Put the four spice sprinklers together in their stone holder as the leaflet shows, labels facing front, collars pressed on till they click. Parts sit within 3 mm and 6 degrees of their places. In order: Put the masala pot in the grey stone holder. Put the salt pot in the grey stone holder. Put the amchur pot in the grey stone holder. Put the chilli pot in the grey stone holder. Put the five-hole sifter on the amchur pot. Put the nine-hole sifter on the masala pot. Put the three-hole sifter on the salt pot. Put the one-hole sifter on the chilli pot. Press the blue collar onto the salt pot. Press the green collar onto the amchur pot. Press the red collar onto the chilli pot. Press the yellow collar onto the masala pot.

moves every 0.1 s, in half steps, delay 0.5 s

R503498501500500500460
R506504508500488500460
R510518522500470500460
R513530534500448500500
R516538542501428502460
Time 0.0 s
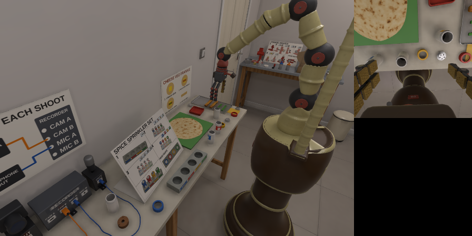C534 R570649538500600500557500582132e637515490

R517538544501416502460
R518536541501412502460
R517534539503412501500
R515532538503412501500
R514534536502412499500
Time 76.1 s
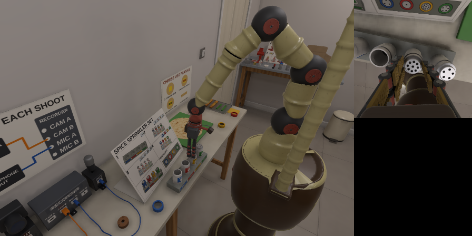C534 R522682441500600500534500594041e578525428

R503442501
R503416501500500500500
R503408501499500498522
R493402504
R483402507
R466404510500504500500
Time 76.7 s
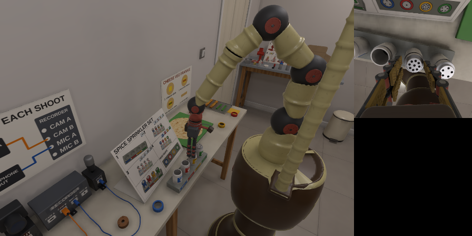C534 R522679441500600500534500594045e579524428

R449410514500506500500
R428420521500506500500
R409434526499506498500
R395452530499508498500
R386468534500510500500
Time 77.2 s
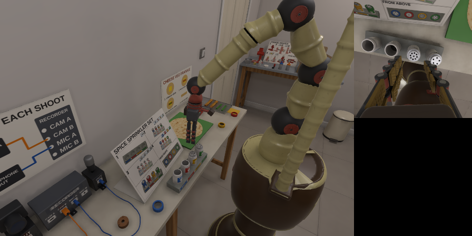C534 R519655442500600500534500594049e595515425

R382478534501510502500
R380482536501512502500
R379482534501512502500
R379482534501510502500
R380486533499510503500
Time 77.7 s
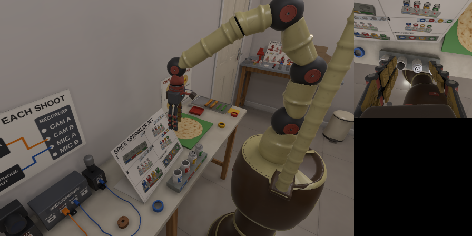C534 R496638448501600500540500592067e587515427

R382490534501510504500
R384502535502510503500
R390516533501508502500
R405542526499508503500
R422564523501506504500
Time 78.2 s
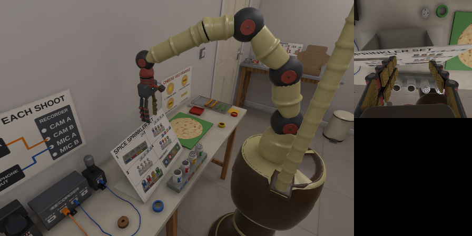C534 R463634457502600500549499587067e562526433

R449582517502504503500
R469588511
R486590504501502504500
R495586503
R502568503
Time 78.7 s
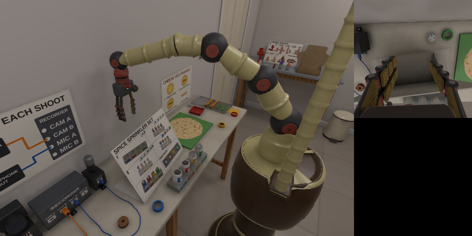C534 R434640464502600499556500583067e537546439

R504548502
R504522499
hold
R503494501
R503496501500500500500
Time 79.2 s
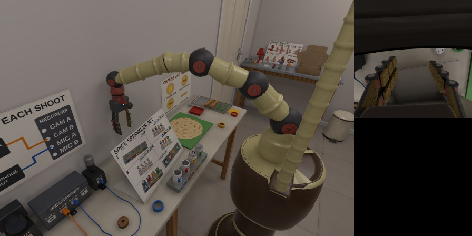C534 R427663466500600500558500582067e526561442

hold
hold
hold
hold
R507494500
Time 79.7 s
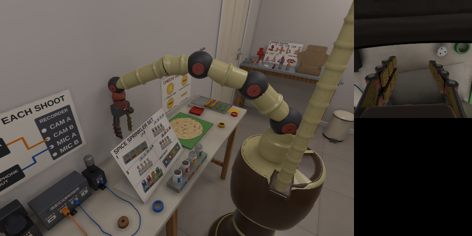C534 R427668466500600500558500582067e526564442

R507494500
hold
hold
R521496522
R541496545
R561498568500506500500
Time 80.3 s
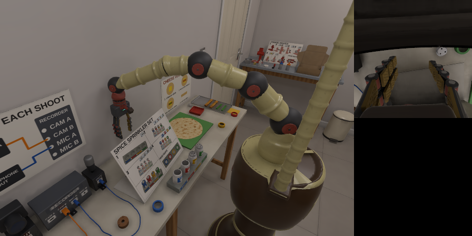C534 R427668466500600500558500582067e525564442

R568506575500518500500
R558516563500546500500
R539524541500574500500
R524532525500588500500
R516540518500588500500
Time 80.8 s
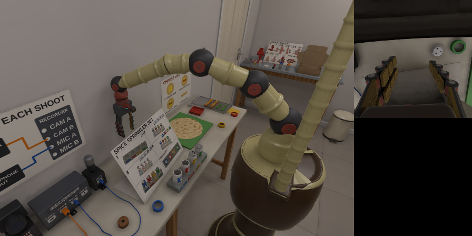C534 R431668471500600500558500582067e528561444

R515552512500578500500
R510562508500564500500
R508572505500538500500
R506576501
R504562499
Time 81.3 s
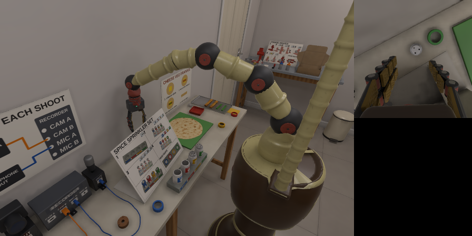C534 R443673485500600500589500545067e533558451

R502540499
R500516500
R504504499
hold
hold
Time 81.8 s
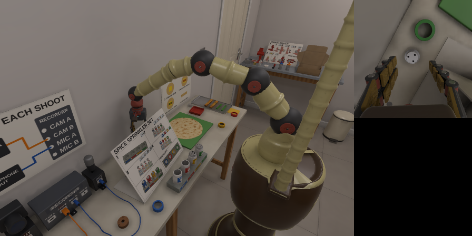C534 R445691487501600500600499499067e530567454

hold
hold
hold
R501496502
hold
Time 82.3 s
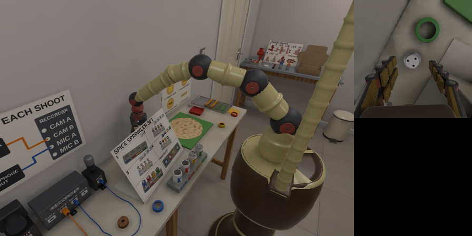C534 R445697487500600500600500500067e528570454

hold
hold
R502502499500522500487
R502510499500542500500
R504516499500556500500
R503516501501558502500
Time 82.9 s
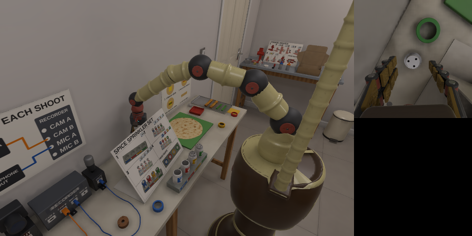C534 R445698487500600500600500500067e528571455

R503518501501538502500
R504518499498516501460
R504510499498504501460
R503500501500500500460
R503494501500498500460
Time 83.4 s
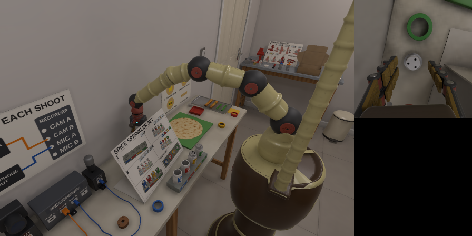C534 R444701487501600500595500469059e527572455

R504496499500498500490
R504496499500500500490
R503496501500500500490
R503496501501500502490
hold
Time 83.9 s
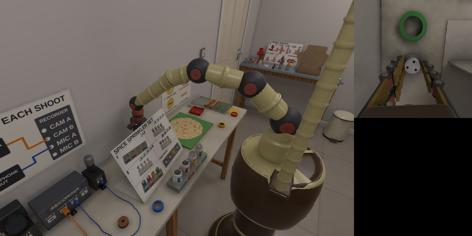C534 R444704487500600500590500457033e526575455

R504496499500500500500
hold
hold
hold
hold
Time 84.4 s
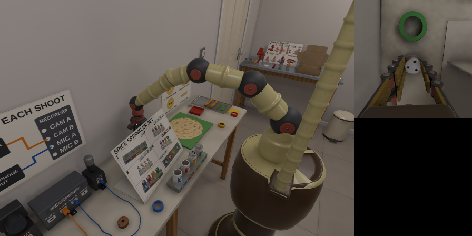C534 R444704487500600500591500458032e526574455

R503470501
R503440501
R503414501
R504408499
R502402499
R502404499
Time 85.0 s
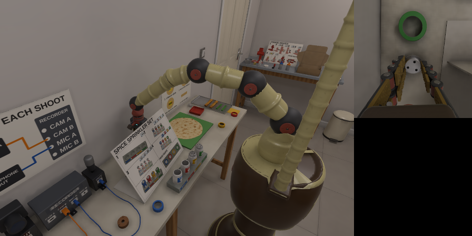C534 R445704487500600500591500458032e526574455

R503404501
R503404501
R503402501
R503402501
R504404499500496500500
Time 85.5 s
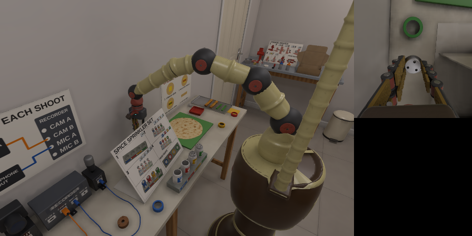C534 R445684487500600500591501458032e532563453

R503404501500490500500
R506406501499482498500
R506404498499474498500
R515406486500468500500
R529416467500464500500
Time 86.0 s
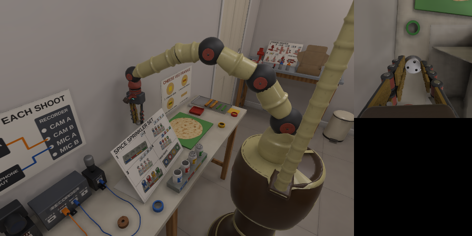C534 R444659487500600500591500458032e537552451

R551450436500456500500
R569488412499448498500
R577514399499444498500
R577520399499442498500
R576524400499440498500
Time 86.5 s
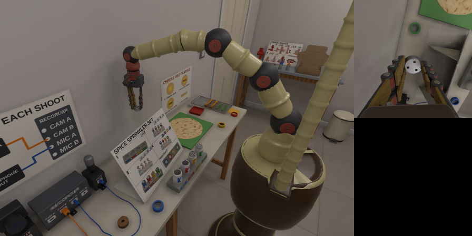C534 R445635486500600500597500475031e543543448

R576524400499438498500
R577524399499438498500
R579524398499438498500
R579524398499440498500
R579524398499442498500
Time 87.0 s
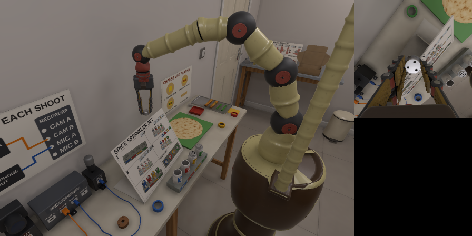C534 R462632463499600501597501523031e559528436

R577524399499446498500
R573528404497450499500
R562544419497456499500
R549562437499464498500
R528572463499474498500
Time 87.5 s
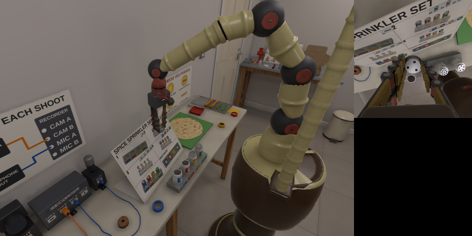C534 R482639436500600501570500572031e575520424

R513574484497484499500
R505574497
R503570501498498501500
R504556499
R503540501
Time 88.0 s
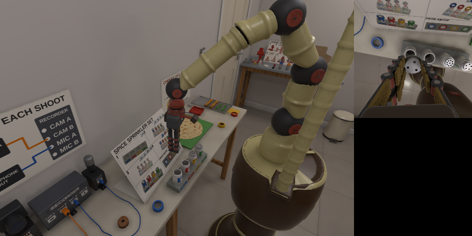C534 R500650413500600501533499594031e584518417

R503520501
R503504501
R503496501
hold
R503500501
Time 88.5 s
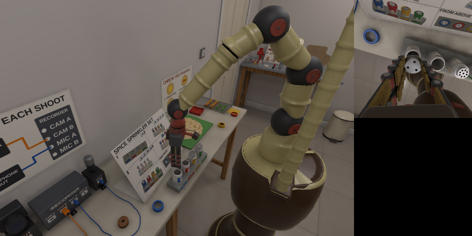C534 R501670411501600500525500597031e573524416

R503512501
R504524499
R506526501
R504522499
R504516499
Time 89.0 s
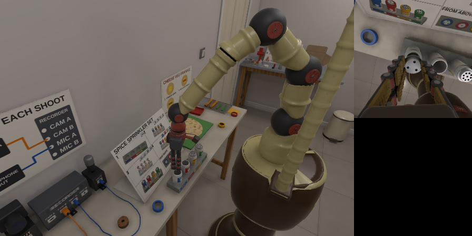C534 R501673411500600500525500597031e572525416

R503512501
R503510501
R503512501
hold
hold
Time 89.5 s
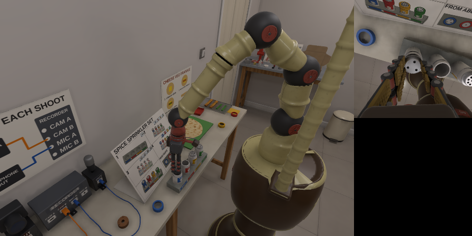C534 R501679411501600500525500597031e568528416

hold
R506498501500500500513
hold
hold
R503498501
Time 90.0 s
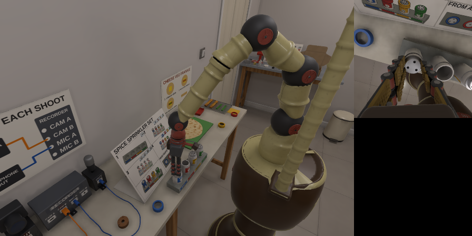C534 R501682411500600500525500597031e566530415

hold
hold
R503482501
R503456501
R503442501
R503444501
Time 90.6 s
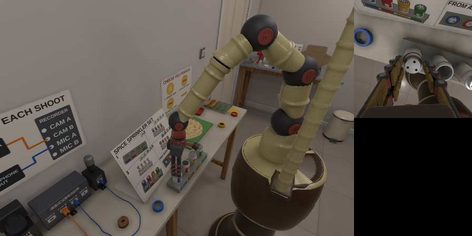C534 R502682411500600500525500597045e566530415

R503462501
R500482500
R500494500
hold
hold
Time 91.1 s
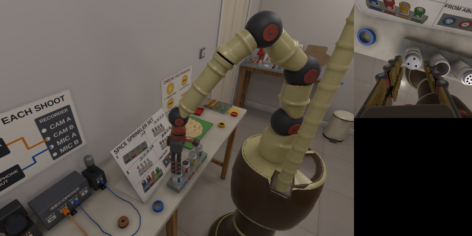C534 R501675411500600500525500597045e570526416

Re490494499 B500496500
B500484500
B499468500
B499455500
B499449500
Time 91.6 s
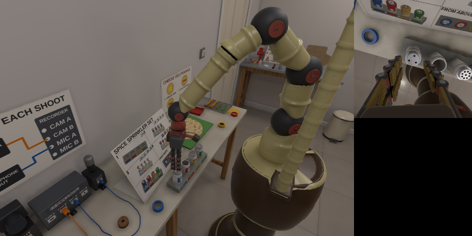C534 R501671411500600500525500597045e573524416

B500450500
B500459500
B500474500
hold
hold
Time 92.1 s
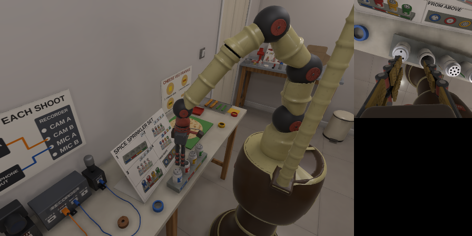C534 R508671420501600500525500597045e580524426

hold
hold
hold
hold
hold
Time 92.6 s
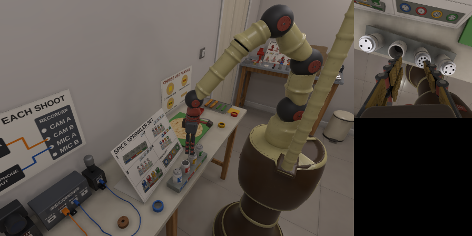C534 R519671436500600499525501597045e589524440

hold
R505500526500500500522
R508504559
R512508595
R513512615501498502500
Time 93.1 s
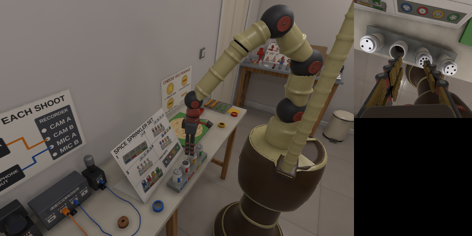C534 R518671435500600500525500597045e590524440

R516514623
R514514624
R514514624
R514514624503498501500
R514514624
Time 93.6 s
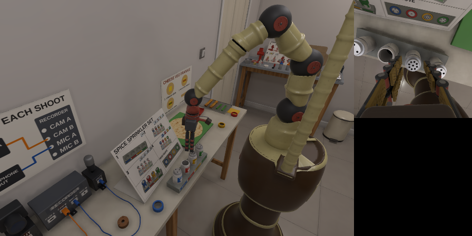C534 R519672446500600499525501597045e589524444

R514514627504498499500
R514514627
R514512627502498499500
R516512626
R516514626503498501500
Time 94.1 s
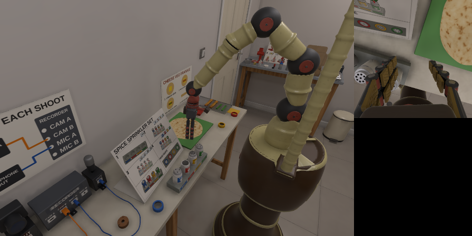C534 R522677479500600499524501597067e587527459

R513514625
R513514625504498499500
R513514625504498499500
R513514625503498501500
R514512627503498501500
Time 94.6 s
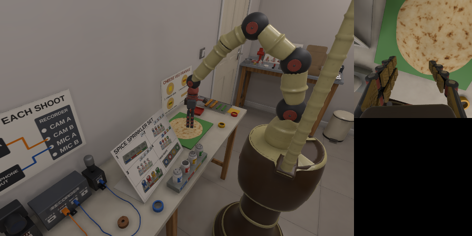C534 R525681512500600498522502597067e584533476

R514514627
R513514625503498501500
R512514624
R512512624503498501500
R512514624
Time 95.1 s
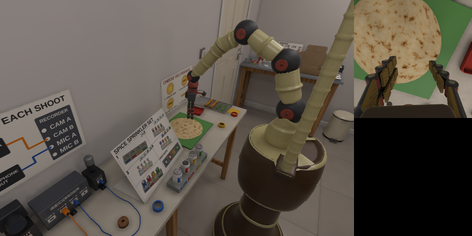C534 R527686546500600499521501598067e582542494

R512514621504498499500
R511516615
R510514606
R507516591503498501500
R507516565
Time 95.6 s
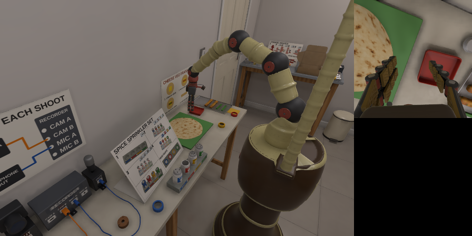C534 R530690579500600499519501598067e582557513

R503514541
R501506516
R499498503
hold
hold
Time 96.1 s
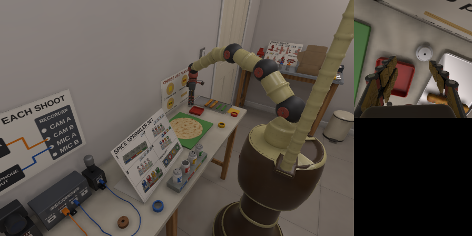C534 R533695609500600499518501598067e583577530

hold
hold
R498496494
hold
hold
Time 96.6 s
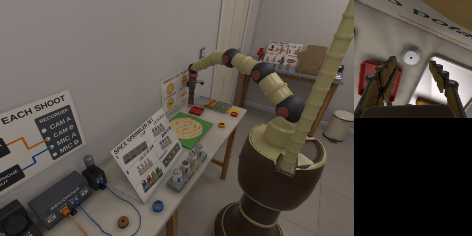C534 R534697615500600500517500598067e583583533

hold
R492510495500500500487
R485524495
R488530496
R496522498
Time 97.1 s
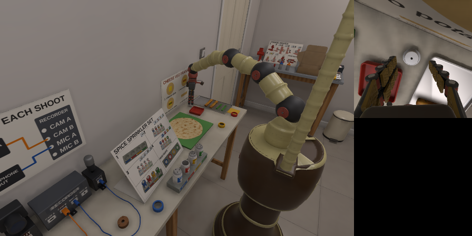C534 R533698615500600500517500598067e583583532

R502510496
hold
hold
R499496496500500500460
R498498497500500500460
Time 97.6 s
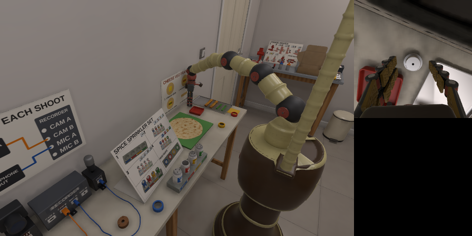C534 R531702615500600500517500598065e581587533

R501496497500500500460
R502496496500500500460
R502496496500500500465
hold
hold
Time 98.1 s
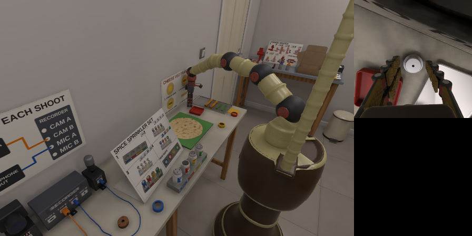C534 R531704615500600500517500598050e581588533

hold
hold
hold
R502470496
R501442490
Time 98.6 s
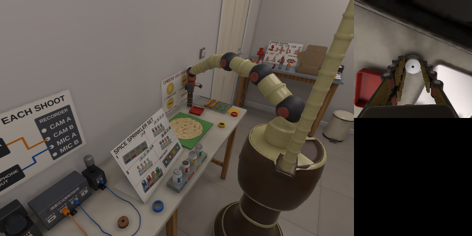C534 R531704615500600500517500598032e581588533

R497418471501502502500
R495422441500504500500
R490438411500504500500
R488464386499506498500
R486480376499506498500
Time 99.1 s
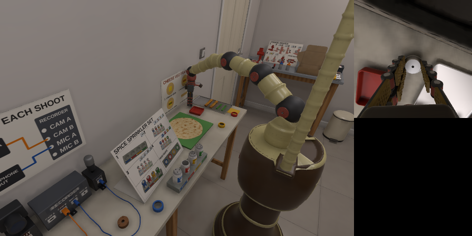C534 R531701615500600500517500598031e581587533

R484482374497506499500
R484480374497508499500
R487480375497508499500
R486480373497508499500
R486482373497510499500
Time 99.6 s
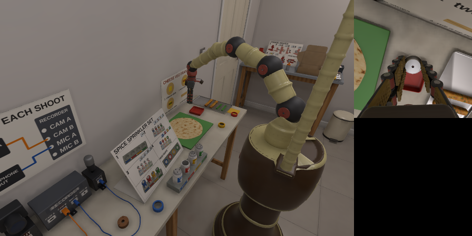C534 R529686594499600501521499598031e582565521

R484482374497510499500
R486482376497510499500
R487482375497510499500
R486482376498510501500
R486482376497508499500
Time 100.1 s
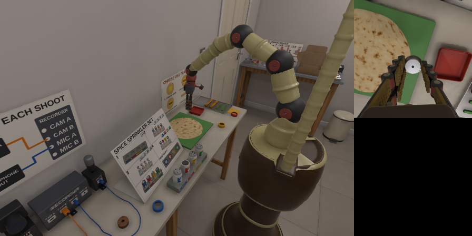C534 R525682561500600501528499596031e582548502

R486482376497508499500
R487482375497510499500
R487482375498510501500
R487482377498510501500
R487482377497510499500
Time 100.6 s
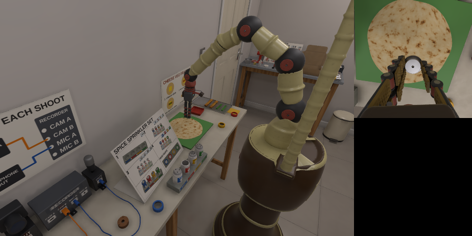C534 R521678528500600501537499593031e583537484

R487480377496510501500
R487480377496508501500
R487482377497508499500
R486482376497508499500
R486482376497508499500
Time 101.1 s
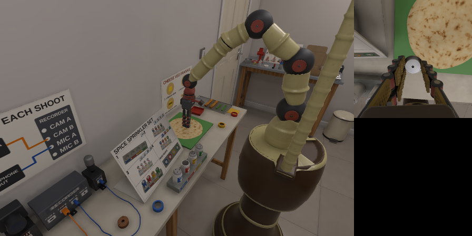C534 R517674495500600502545498589031e585529466

R487482377497508502500
R487486382497506502500
R488490386497506499500
R488498398497506499500
R490506411
